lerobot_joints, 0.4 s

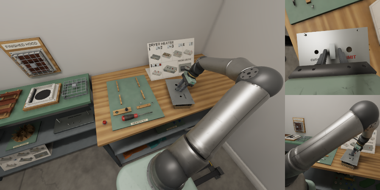R joints 80 49 52 89 -16 66 -103, 453 -338 73, 11 37 -92, 96 -29 0, 36. Torso joints 451. Camera 6 122 641, 63 -24 -74, -35 -94 0
{"j1.pos": 80.3, "j2.pos": 48.5, "j3.pos": 51.8, "j4.pos": 88.9, "j5.pos": -16.0, "j6.pos": 66.3, "j7.pos": -102.7, "grip.pos": 33, "t1.pos": 451.1}

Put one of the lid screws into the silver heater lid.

{"j1.pos": 80.0, "j2.pos": 43.5, "j3.pos": 54.0, "j4.pos": 91.7, "j5.pos": -18.0, "j6.pos": 68.7, "j7.pos": -106.1, "grip.pos": 24, "t1.pos": 451.1}
